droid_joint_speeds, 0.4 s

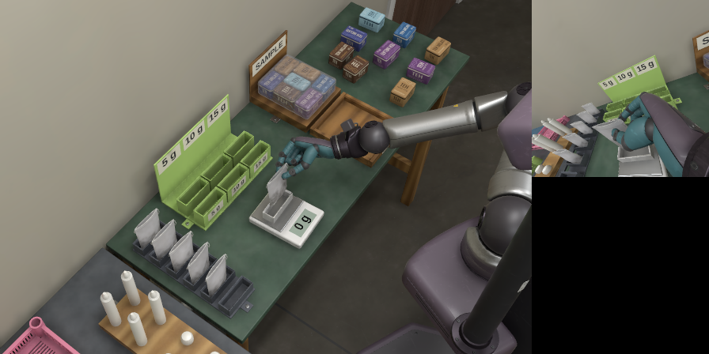R joints 49 93 67 105 -165 -6 141, 522 234 160, -23 89 -38, 97 24 -3, 0, tips 16 35 124, 16 55 124, 6 44 64, -10 42 57, -22 41 53. Torso joints 758. Base. Camera -320 757 1497, 51 -29 -81, -49 -87 0

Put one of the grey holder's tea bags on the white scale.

[-0.11, 0.10, -0.18, -0.23, 0.39, -0.26, -0.50, 1.00, 0.000, 0.000, 0.000, 0.000, 0.000, 0.000, 0.000, 0.000, 0.000, 0.000, 0.000, 0.000, 0.000, 0.000, 0.000, 0.000, 0.000, 0.000, 0.000]
